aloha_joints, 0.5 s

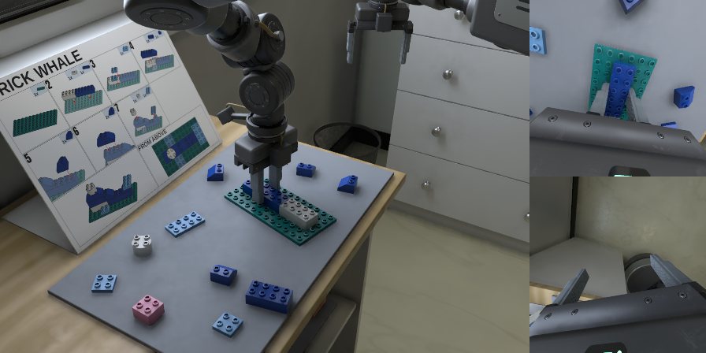R joints 35 -4 -3 67 -6 -102 46, 616 -205 127, 0 0 -100, -59 -81 0, 110. L joints 68 28 -115 91 -54 -20 -20, 440 229 31, 1 0 -100, 16 -99 0, 31. Torso joints 866. Base. Camera -245 713 637, 68 -47 -56, -57 -82 0
[1.187, 0.495, -2.011, 1.585, -0.943, -0.348, -0.352, 0.28, 0.611, -0.063, -0.048, 1.165, -0.109, -1.782, 0.809, 1.00, 0.866, 0.000, 0.000, 0.000]

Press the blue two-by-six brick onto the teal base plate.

[1.186, 0.493, -2.010, 1.572, -0.941, -0.339, -0.362, 0.00, 0.616, -0.063, -0.049, 1.158, -0.109, -1.782, 0.809, 1.00, 0.865, 0.000, 0.000, -0.001]
